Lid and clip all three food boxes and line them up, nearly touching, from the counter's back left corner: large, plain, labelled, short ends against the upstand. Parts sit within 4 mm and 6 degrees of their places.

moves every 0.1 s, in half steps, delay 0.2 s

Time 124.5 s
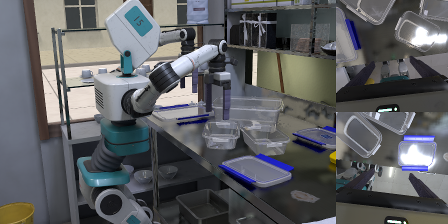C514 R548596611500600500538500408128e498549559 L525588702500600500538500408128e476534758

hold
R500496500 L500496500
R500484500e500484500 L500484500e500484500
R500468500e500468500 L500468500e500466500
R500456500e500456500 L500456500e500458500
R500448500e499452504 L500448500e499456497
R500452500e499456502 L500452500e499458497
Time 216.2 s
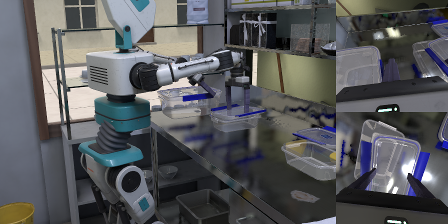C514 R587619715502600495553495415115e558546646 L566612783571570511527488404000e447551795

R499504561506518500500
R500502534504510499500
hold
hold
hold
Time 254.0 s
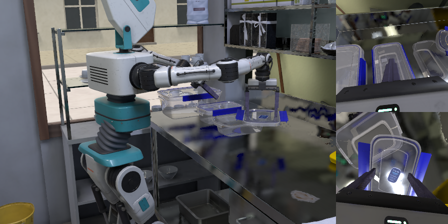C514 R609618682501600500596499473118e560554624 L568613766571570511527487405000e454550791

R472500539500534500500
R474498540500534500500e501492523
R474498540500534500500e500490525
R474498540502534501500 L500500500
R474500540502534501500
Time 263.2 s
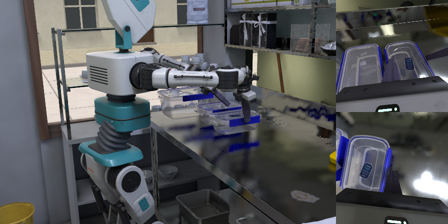C514 R597627697517595526542517411000e558560610 L580617738571570510526488404000e472553773

R500492500 L427466569499498510540e436466561
L423468567499498510540e434462554
L424468565501498511540e429464550
R500500500 L422468565500498513540e426468545
L420470564498498512540e423474542
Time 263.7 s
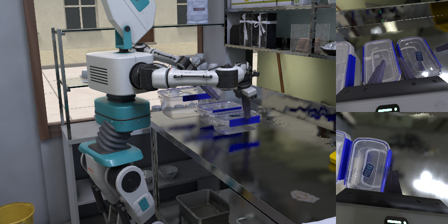C514 R597624696517595526542517411000e558559609 L563609753566575512529490405058e459546786

L418472564498498512536e422480538
L416478563499498515500e422486533
L412484562499498515500e422488527
L411488559498498514500e419492524
L410490557498498514500e418494519
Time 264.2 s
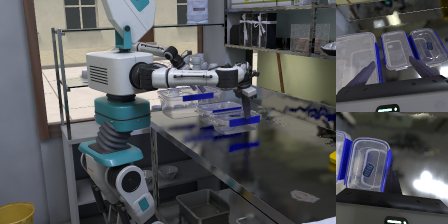C514 R597624696517595526542517411000e558559609 L541602771557581512531492405125e439540797

L406490555499498516500
L403492550498498518500
L401494545498496518500
L396496540498496518500
L395498533498496520500
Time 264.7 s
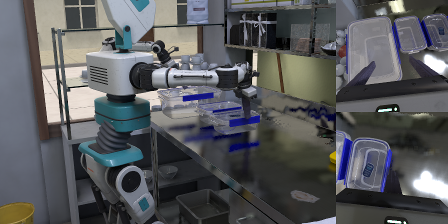C514 R597624696517595526542517411000e558559609 L516599785545588511534495406125e416540802

L393502526497496522500
L390506514496498524500e439506493
L395508505497498522500e444506490
L434504502498498514500
L477502501
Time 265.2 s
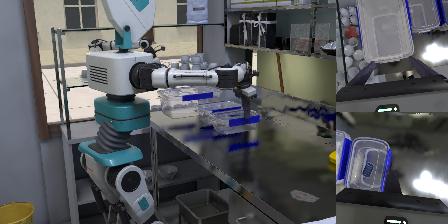C514 R597624696517595526542517411000e558559609 L487600792528595510537499407125e397543802

hold
hold
L499532497501498503500
L501560498
L508562502499498502500
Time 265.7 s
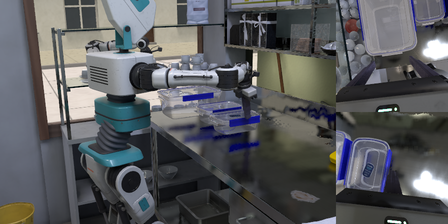C514 R597624696517595526542517411000e558559609 L482601793524596510538500407125e392544801

L513548506
L518528508
L526512511
L542504518501502496500
L558500528502502494500e540492505
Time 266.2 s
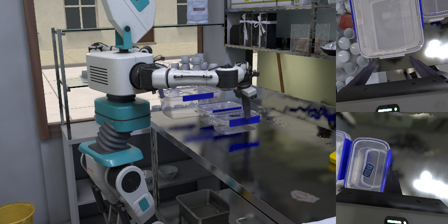C514 R597624696517595526542517411000e558559609 L485613794523597510539501408125e395547802

L573500534502502492500e551490504
L582502538505502491500e558490502
L587502537505502491500
L587500537503502491500
L587500535504500489500
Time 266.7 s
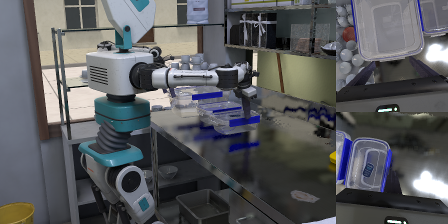C514 R597624696517595526542516411000e558559609 L503614802528595512537501407125e408545803

L587502535506498489500
L588502533505498491500e564502490
L588500533505498491500e568504486
L579500530505498491500e559508486
L564500523503498491500e551508487
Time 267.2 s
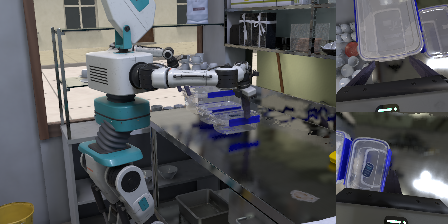C514 R597624696517595526542516411000e558559609 L527614811536592515537500407125e426546802

L538500512502498494500
hold
hold
hold
L524500516501502496500
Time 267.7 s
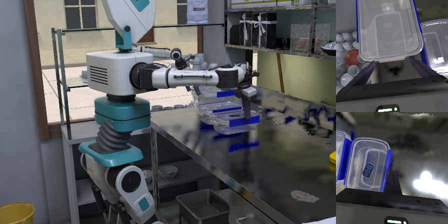C514 R597624696517595526542517411000e558559609 L538615815540590517539500408125e437547799

L549500529502504494500
L562502529504502495500
L560502524504500495500
L545502517502498494500
L528500509
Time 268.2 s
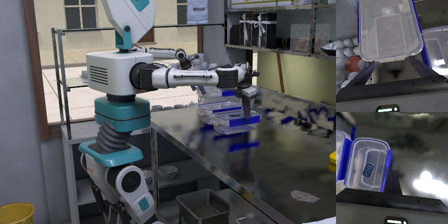C514 R597624696517595526542517411000e558559609 L549615820543589518537501407125e444550796

L519500506503498497500
L518500504
L511500504
hold
hold
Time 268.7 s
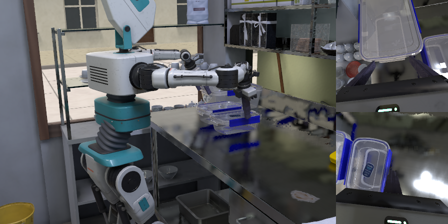C514 R597624696517595526542517411000e558559609 L556615822545587519538501408125e452553792

hold
L489498496
L477494493e470486515
L468482487e460478519
R494498504501502498529 L461470483500498500500e456472519
R472484522501506490500e501486504 L438476477496494505500e449470521
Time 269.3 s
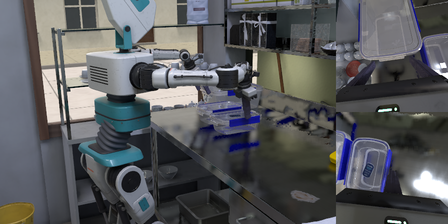C514 R597624696517595526542517411000e558559609 L553614821545587520538501408125e449551794

R446468543502508482540 L415486472494490513500
R431470557503510478540 L402492470493488515500
R428482558501512477540 L402492470491488514500
R428490558501512477526 L402492470491488516500
R428492560501512477500e510488583 L403490468491486516500e442480508
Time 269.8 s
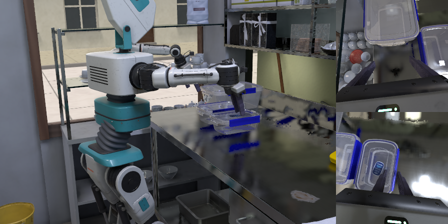C514 R587619704530592526539513409044e558556612 L535609815539590520544501410125e434544799

R426496560501512477500e505488601 L401490468491486516500e443482507
R426496558502512475500e499490613 L401492468491488516500e442488504
R426496558501512477500 L403494468489488515500e444494503
R426492558499512477500 L403492468489486515500e441496502
R426494558499512477500 L401490468489488513500
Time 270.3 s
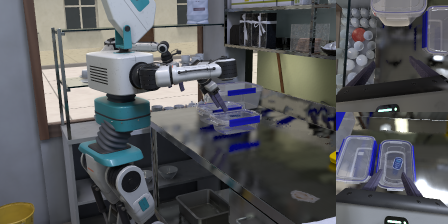C514 R567617721552582522530506405070e560553637 L509606807525595517555501416125e417540802

R430494553499510479500e451498625 L401490468489488513500
R456496532499506485500e461488580 L404490466489486515500
R484498511 L404490466489486515500
R500500500 L404488464489488513500
R503500499501500503500 L404488466487488513500
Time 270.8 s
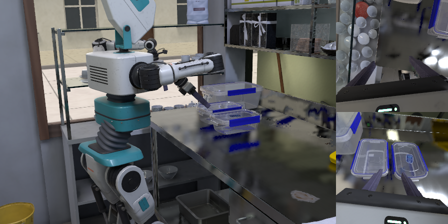C514 R549615734569570515522500402070e551552669 L482604798512599511565500424125e400541802

L401488468487488513500
L409490468487488513500
L444494479
L481498494496498505500
L498500499
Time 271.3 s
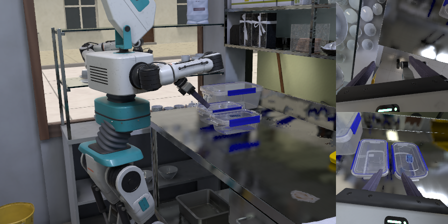C514 R550615734569571515521500402070e551551669 L457601789501600502573500432125e383547799

hold
hold
B500500501
B500500504
B500500508
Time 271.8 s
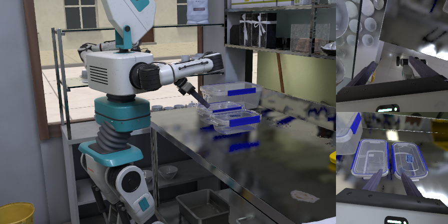C514 R550615734569571515521500402070e551551668 L454601789499600500574501432125e382548798

B500500511
B500500512
B500500514
B500500515
B500500516
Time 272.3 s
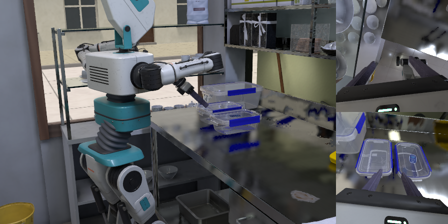C514 R547615738568571518525500403070e551551672 L450601789499600500576501435125e378548797

B500500516
B500500516
B500500515
B500500513
B500500510
